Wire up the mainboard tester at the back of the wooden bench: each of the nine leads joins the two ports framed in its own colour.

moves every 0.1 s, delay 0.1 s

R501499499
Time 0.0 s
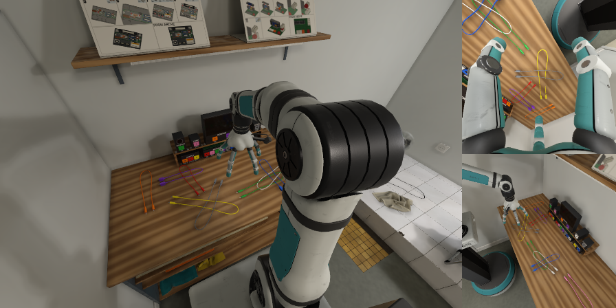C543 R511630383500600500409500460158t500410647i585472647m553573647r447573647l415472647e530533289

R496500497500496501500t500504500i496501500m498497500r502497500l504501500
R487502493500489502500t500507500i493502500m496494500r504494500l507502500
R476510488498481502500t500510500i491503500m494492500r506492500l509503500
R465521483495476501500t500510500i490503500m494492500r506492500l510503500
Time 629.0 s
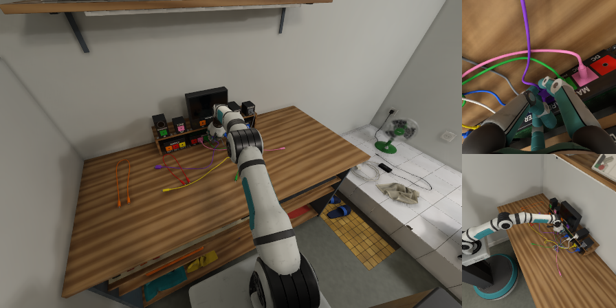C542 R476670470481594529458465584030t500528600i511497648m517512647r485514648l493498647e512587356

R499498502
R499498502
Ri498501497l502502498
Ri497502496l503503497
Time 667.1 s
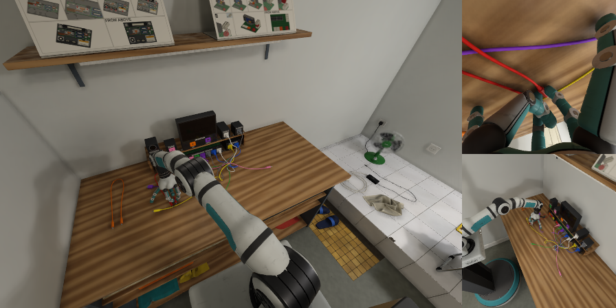C543 R423713396516595473549468419024t500528600i610464630m511514648r489511647l388464629e474607346

Rr512504497
Rr512505497
Rr512505498
Rr511504498
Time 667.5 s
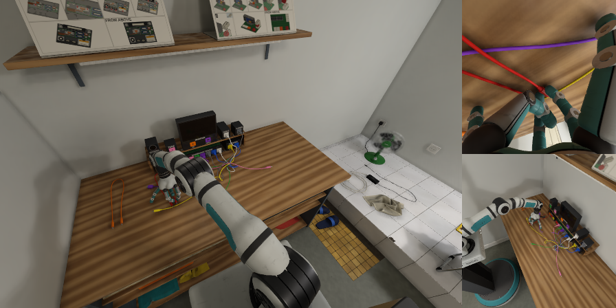C543 R423713396516595473549468419026t500528600i610464630m513514648r491515646l388464629e474607345

Rr510501498
hold
hold
R502500500
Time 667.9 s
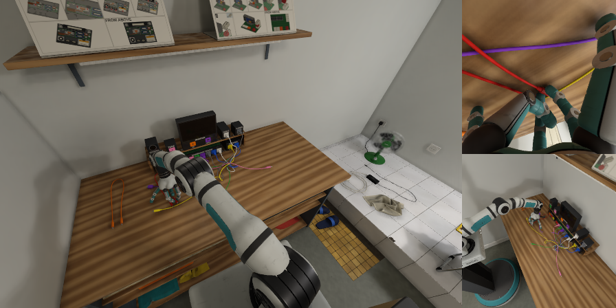C543 R423713396516595473549468419027t500528600i610464630m513514648r492516647l388464629e474607345

R502499500
R502498499r498496499
R502496499m493497497r496493498
R502493499r495490498
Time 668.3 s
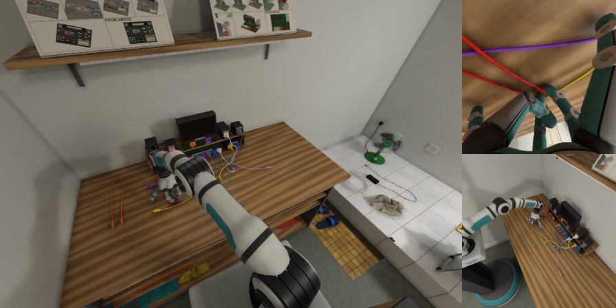C543 R423713396516595473549468419027t500528600i610464630m513513648r492516647l388464629e474606345

R501490499r498491497
R501488499r502495498
R501488499r503503501
R502492500r503506502
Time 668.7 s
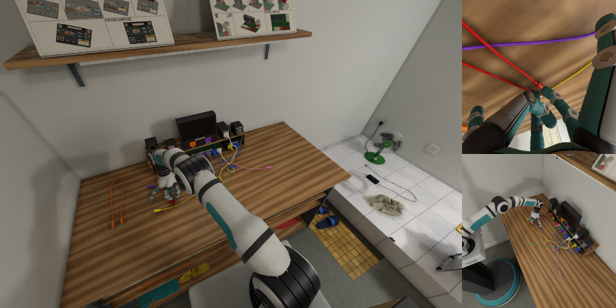C543 R423709395516595473549469419020t500528600i610464630m507511645r488506645l388464629e474603345

Rr502506502
hold
Rm503502502r498505501
Rm508509502r495508500
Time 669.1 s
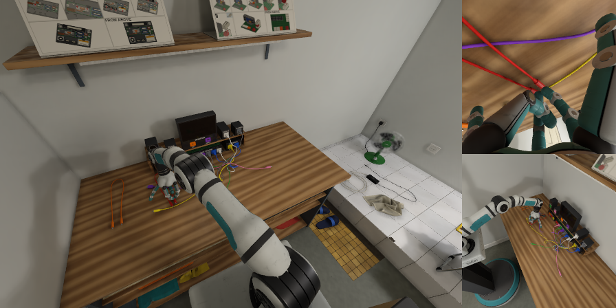C543 R423708396516595473549469419021t500528600i610464630m507511645r491512647l388464629e474602345

Rm507509501
hold
hold
hold
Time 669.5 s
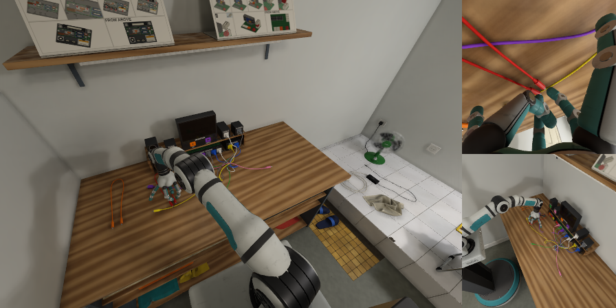C543 R423708396516595473549469419034t500528600i610464630m514519646r486519647l388464629e474602345

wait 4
R498502501
R495504503
R497504502
hold
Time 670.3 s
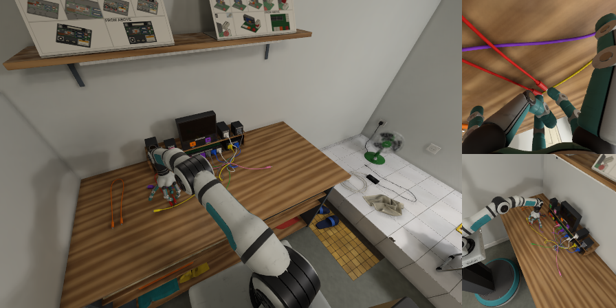C543 R422708396516595473549469419035t500528600i610464630m514520646r486520647l388464629e474605345

hold
hold
R501503500500501500500
R501508500
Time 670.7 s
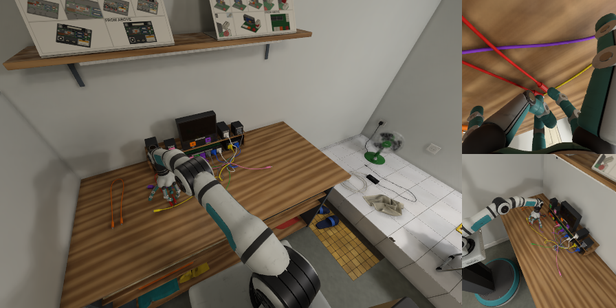C543 R421709397516595473549469419035t500528600i610464630m514520646r486520647l388464629e474606345

R501508499
R501505499
R501502499
R502501499
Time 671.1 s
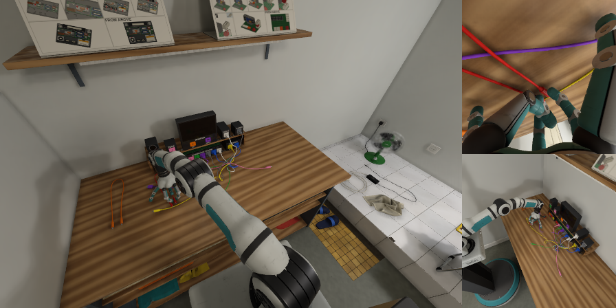C543 R421712397516595473548468418035t500528600i610464630m514520646r486520647l388464629e474609345

hold
hold
R501499500
hold
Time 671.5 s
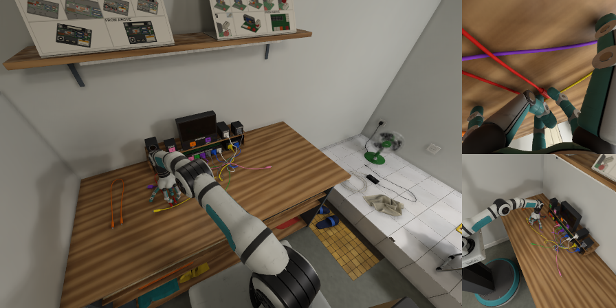C543 R421713397516595473548468418035t500528600i610464630m514520646r486520647l388464629e474609346

hold
Rm497496500r503496500
hold
Rm497496500r503496500
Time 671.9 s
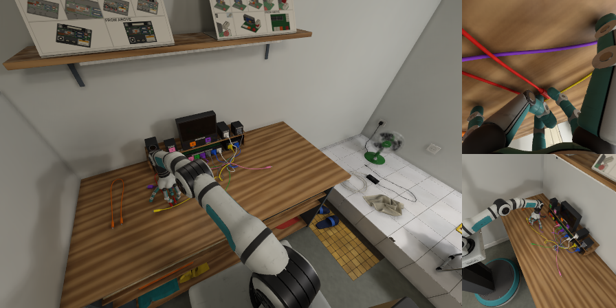C543 R421713397516595473548468418034t500528600i610464630m514519646r486519647l388464629e474609346

Rm497496500r503496500
R501499499m497496500r503496500
Rm497496500r503496500
Rm496497500r503496500
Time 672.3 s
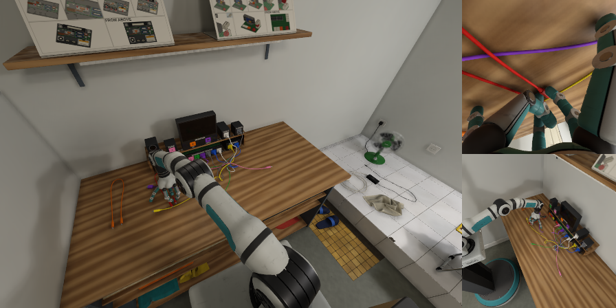C543 R421713397516595473548468418028t500528600i610464630m512515647r488515647l388464629e473609346

Rm495497500r504497500
Rm494497499r505497499
Rm492496497r508496497
hold
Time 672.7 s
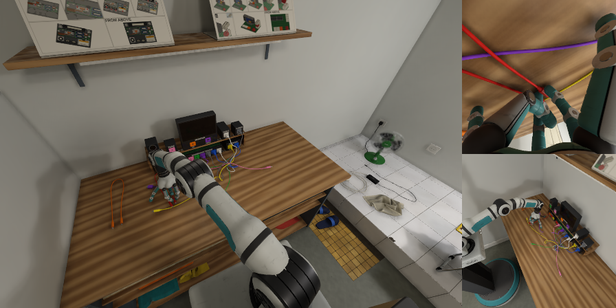C543 R421713397516595473548468418026t500528600i610464630m511513649r489514649l388464629e473609346

hold
Rm497499498r504498498
R502500499m496500498
Rm495501498r506500497
R502499499m492501497r508500497
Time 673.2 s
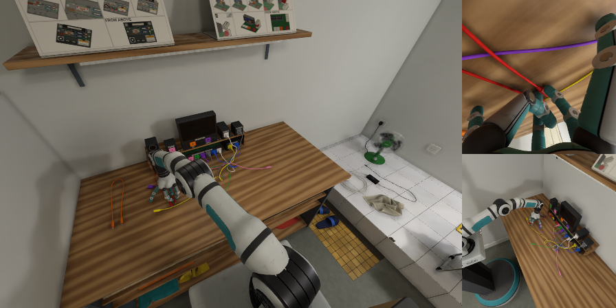C543 R421713397516595473548468418025t500528600i610464630m511512648r489512648l388464629e473609346

Rm490500496r510500496
R501498500m489498496r511498496
R501497500
R501497499
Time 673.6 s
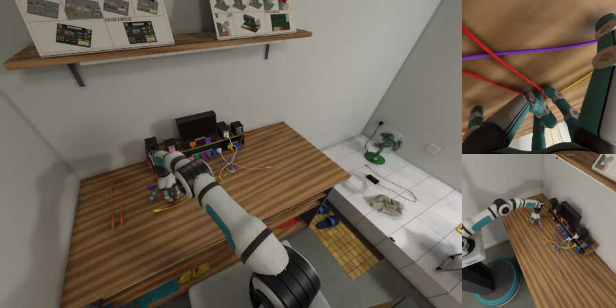C543 R421713397516595473548468418025t500528600i610464630m511513647r489513647l388464629e474609346

hold
hold
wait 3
R502498499
R502496499
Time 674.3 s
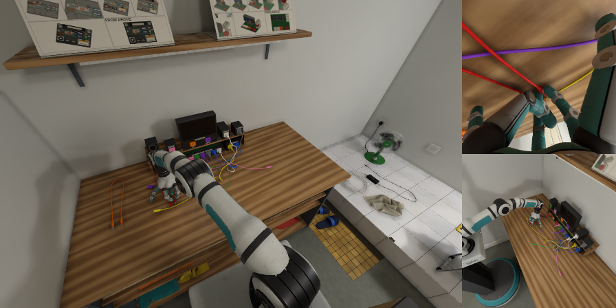C543 R421712397516595473548468418024t500528600i610464630m510513647r489513647l388464629e474609345

R501495500
R501494500
R501493499
R501491499
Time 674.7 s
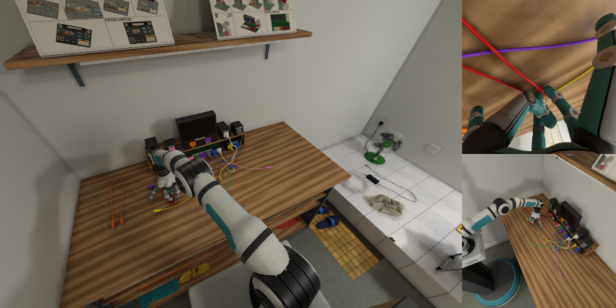C543 R421710397516595473548468418024t500528600i610464630m510513647r489513647l388464629e474608345

R501490499
R502490500
R502489500
R501490499
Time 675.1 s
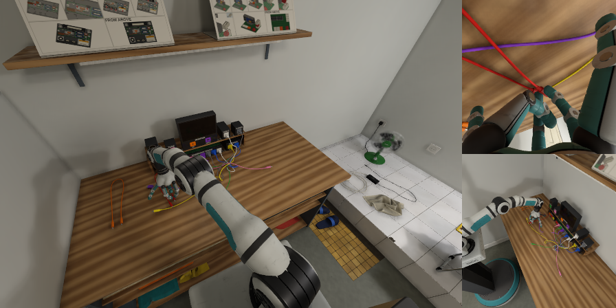C543 R421707397516595473548468418024t500528600i610464630m510513647r489513647l388464629e474605345

R501494499
hold
hold
Ri493502506m499501499r501501499l505502504
Ri490503507l510503507
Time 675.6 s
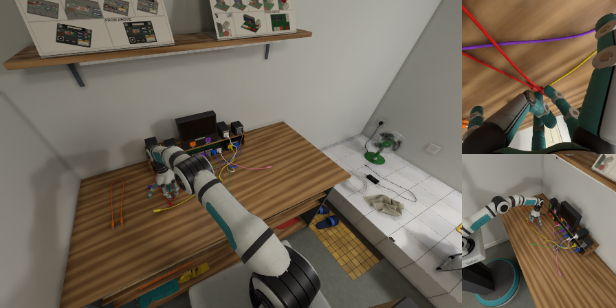C543 R421705397516595473548468418024t500528600i610464630m510513647r489513647l388464629e474603345

Ri490503507m500502499r500502499l510503507
Ri490503507l510503507
Ri490504506l510503506
Ri490504506m498499500r505497500l510504506
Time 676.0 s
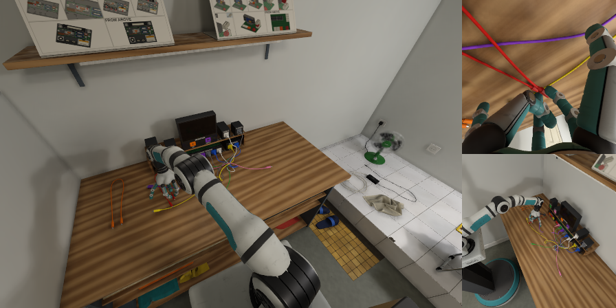C543 R421705397516595473548468418027t500528600i600467638m512514647r488514647l398467636e474603345

Ri489504506m496496500l511504506
Ri489503505m497497500r503497500l511504505
Ri489503505r501498500l511503505
Ri489503504l511503504
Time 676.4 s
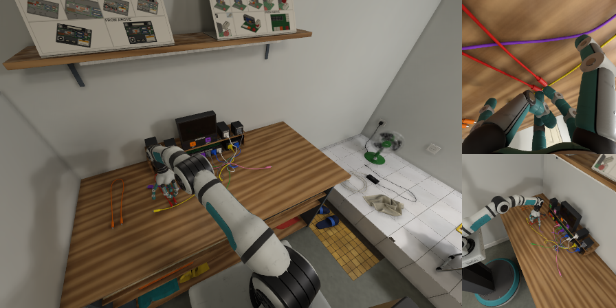C543 R421705397516595473548468418022t500528600i588472645m509512647r492512647l411471643e474603345

Ri489504504l511504504
Ri489504503l511504503
Ri509497497m503504500r497504500l495498499
Ri511496496l489496496
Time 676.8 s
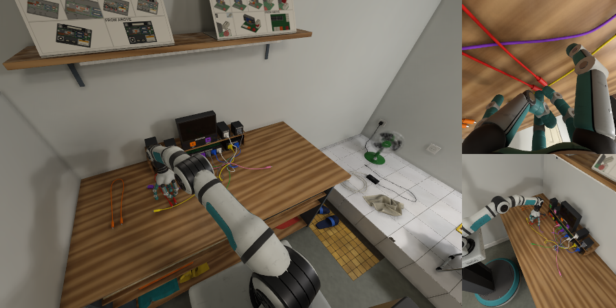C543 R421705397516595473548468418021t500528600i576475649m508512646r492511647l422475648e474603345

Rm503504500r497504500l489496496
Ri511496495m503504500r497504500l489497495
Ri511497495m503504500r497504500l489497495
Ri511497495m503504501r497504500l489497495
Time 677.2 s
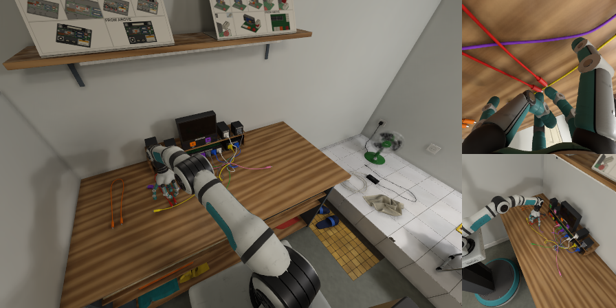C543 R421705397516595473548468418027t500528600i585472646m511515646r490515647l414472645e474603345

Ri511497494m502503500r497503500l490496494
Ri510497493l490496493
Ri509497494m501501500l490497493
Ri509497494l490497493
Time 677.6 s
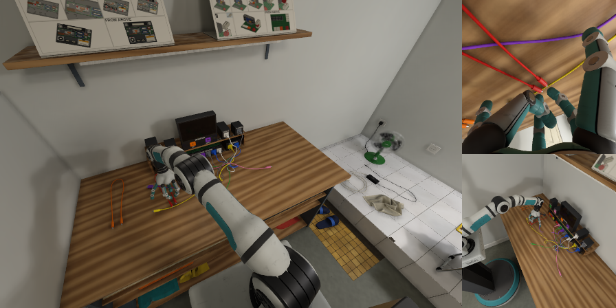C543 R421705397516595473548468418034t500528600i600468639m514519646r486519647l400467638e474603345

Ri509497493l493498495
Rl494498496
hold
R501500499i502499498l498499498
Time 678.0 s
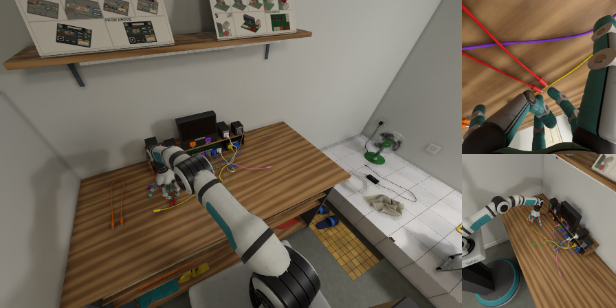C543 R421705397516595473548468418035t500528600i610465631m514520647r486520647l390464631e474603345

R502507499500499500500
R502514498
R502516498
R501512499
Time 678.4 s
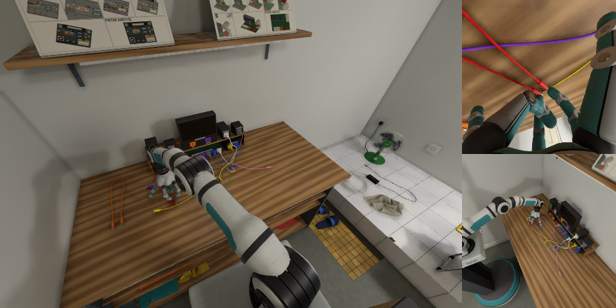C543 R421707397516595473549468419035t500528600i611464630m514520647r486520647l389464629e474606345

R501507500
R501504500
R501502499
R502502499
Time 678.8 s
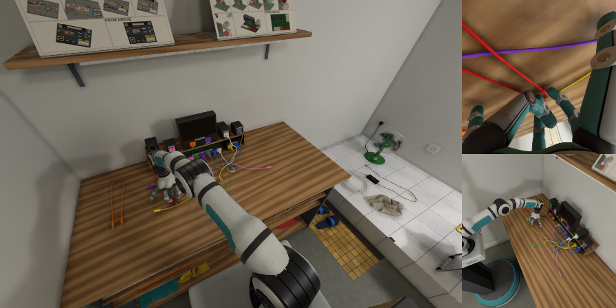C543 R421712397516595473549468419035t500528600i611464630m514520647r486520647l389464629e473609345

hold
hold
hold
hold
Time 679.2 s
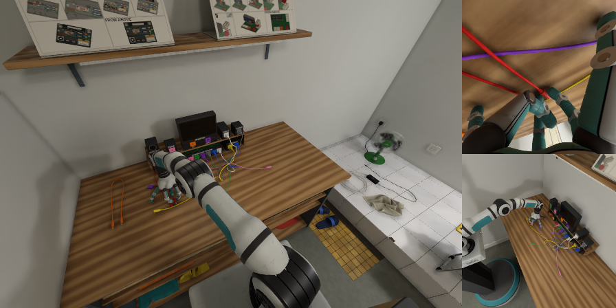C543 R422713396516595473549468419035t500528600i611464630m514520647r486519647l389464629e473609345

Rm497496501r503496501
hold
Rr503496500
Rm497496500r503496500
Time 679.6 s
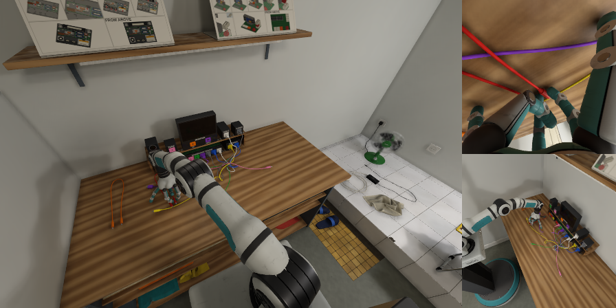C543 R421713396516595473549468419032t500528600i611464630m513518648r487518648l389464629e473609345

Rm497496500r503496500
Rr503496500
Rm497495500r504496500
Rm495494498r505495499
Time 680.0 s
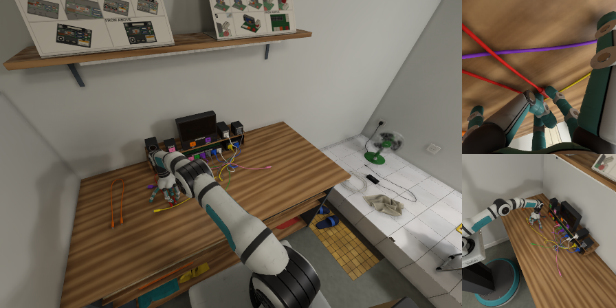C543 R421713397516595473549468419030t500528600i611464630m512516649r487517649l389464629e473609346

Rm494492496
Rm493492495r505496498
Rm492493496
R501502500500500500500m492496496r504497498
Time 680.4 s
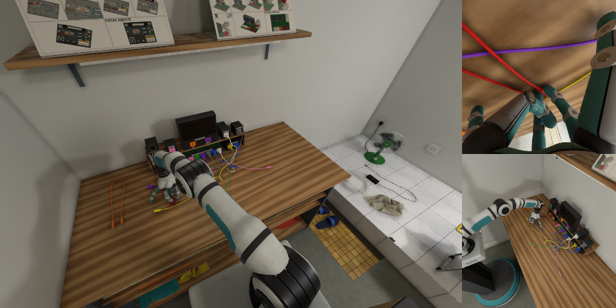C543 R421713397516595472549468419027t500528600i611464630m511512649r488516650l389464629e473609346

Rm492499497
Rm492503498
Rm494505499
Rm495506499
